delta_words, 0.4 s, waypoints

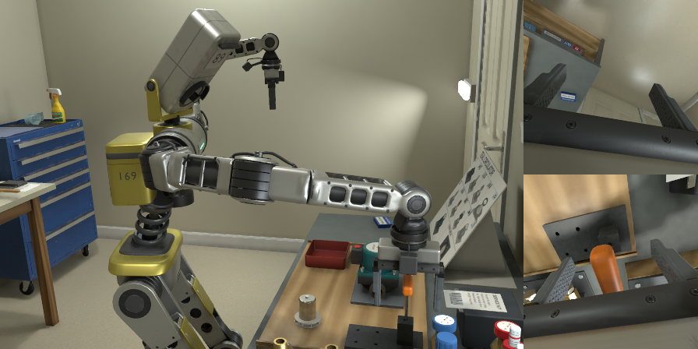R 262 501 892, 0 100 0, 96 0 -27, 100. L 28 211 1773, 0 100 0, 0 0 100, 110. Base. Camera 615, -1 25 97, 100 4 0

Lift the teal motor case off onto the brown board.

R up 39 ccw 1 B500500500
